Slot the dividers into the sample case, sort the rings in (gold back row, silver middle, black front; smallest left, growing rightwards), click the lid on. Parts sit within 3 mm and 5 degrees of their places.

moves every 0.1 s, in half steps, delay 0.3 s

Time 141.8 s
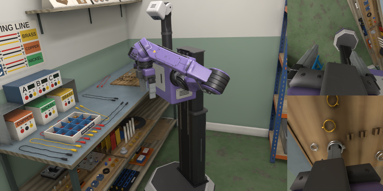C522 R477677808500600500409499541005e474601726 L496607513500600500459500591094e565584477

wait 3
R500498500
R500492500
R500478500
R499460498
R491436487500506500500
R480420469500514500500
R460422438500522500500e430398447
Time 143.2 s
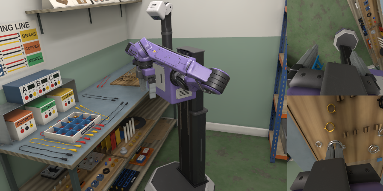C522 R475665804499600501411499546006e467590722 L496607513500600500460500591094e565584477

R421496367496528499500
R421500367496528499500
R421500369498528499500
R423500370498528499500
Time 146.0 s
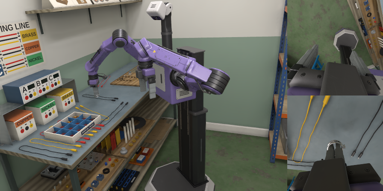C522 R400660654501600501504499600006e460555621 L496607513500600500459500591094e565584477

R467502354498528499500e487510500
R470506359498528499500e479516502
R471508368498528499500e472524502
R475514384498524501500e468528501
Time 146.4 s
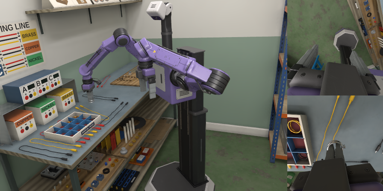C522 R395659629500600501520499598006e461554621 L496607513500600500459500591094e565584477

R478520401499520502500e466532502
R483530426499514502500e465532504
R488536450499510502500e469528505
R494528473
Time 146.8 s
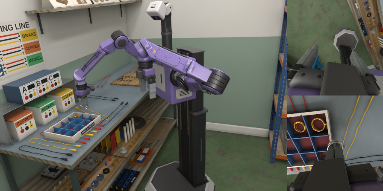C522 R391661607501600500534499594006e458557620 L496607513500600500459500591094e565584477

R497516489
hold
hold
hold
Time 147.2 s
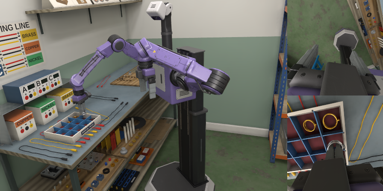C522 R388666597500600501541499591006e453562621 L496607513500600500459500591094e565584477

hold
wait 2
R499498502
hold
hold
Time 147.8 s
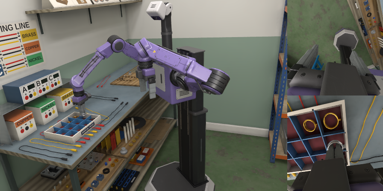C522 R388667597500600500541500591006e452562621 L496607513500600500459500591094e565584477

hold
R499516502
R500534500
R500548500
R500552500
R500546500
R502538501
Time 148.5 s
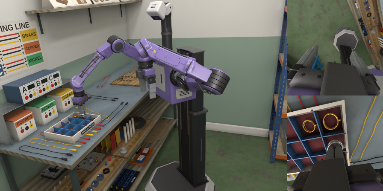C522 R388668597500600500541500591006e451563621 L496607513500600500459500591094e565584477

R500522500
hold
hold
hold
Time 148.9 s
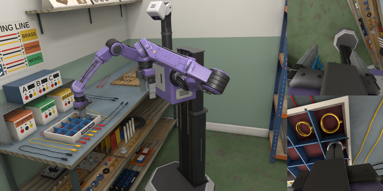C522 R388676597500600500541500591006e449568620 L496607513500600500459500591094e565584477

R500502500500500500495
hold
hold
hold
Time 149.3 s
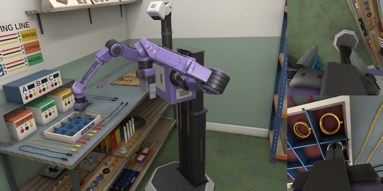C522 R388677597500600500541500591006e448568620 L496607513500600500459500591094e565584477

R502496501
R502486501
R500472500
R500456500
R501442504
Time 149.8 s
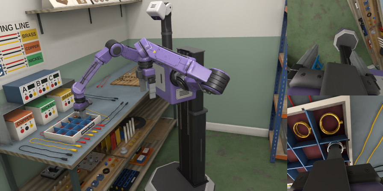C522 R388678597500600500541500591000e448569620 L496607513500600500459500591094e565584477

R506432523
R509428547
R519438581
R525454610
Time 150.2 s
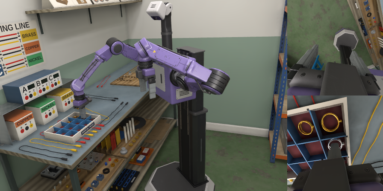C522 R388673597500600500541500591000e450565620 L496607513500600500459500591094e565584477

R531472631
R533484640
R534492642
R534498642
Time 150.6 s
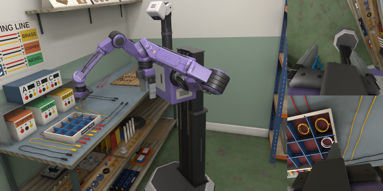C522 R390662605499600500541500591000e455555627 L496607513500600500459500591094e565584477

R534500642
R534500642501500498500
R534500642
R534500642
